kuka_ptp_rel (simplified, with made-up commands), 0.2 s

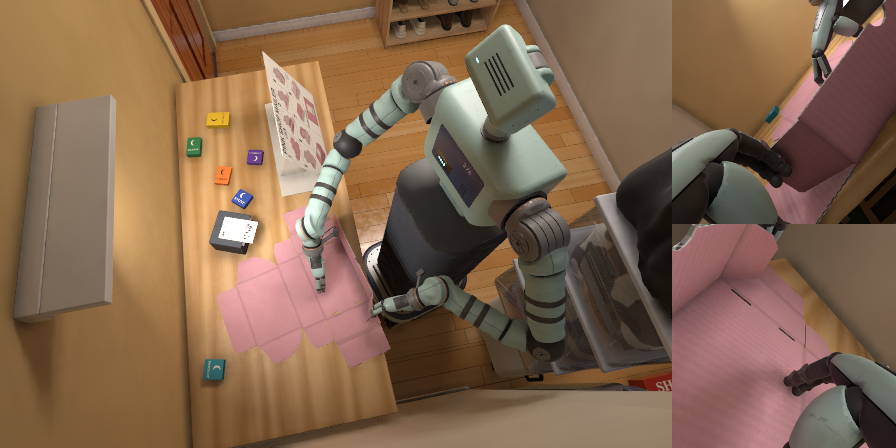R joints 39 18 -48 70 76 -59 -18, 464 0 13, 2 3 -100, 33 94 3, 81, tips 13 -10 103, 18 89 104, 4 90 105. L joints 3 52 -53 125 -7 -63 88, 339 194 47, 34 -1 -94, -92 19 -34, 48, tips 13 -9 105, 17 -69 106, 3 -69 105. Torso joints 390. Base. Camera 539 344 1300, -14 -35 -93, -90 43 -2

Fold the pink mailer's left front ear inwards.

R: PTP_REL {A1 -0.03, A2 -0.04, A3 0.00, A4 -0.12, A5 0.01, A6 0.08, A7 -0.14}
R: GRIP(71.6)
R: SET_thumb({thumb_x -0.2, thumb_y 0.1, thumb_z -0.9})
L: PTP_REL {A1 3.17, A2 -3.53, A3 -0.47, A4 -1.58, A5 2.99, A6 -2.73, A7 -1.56}
L: GRIP(48.5)
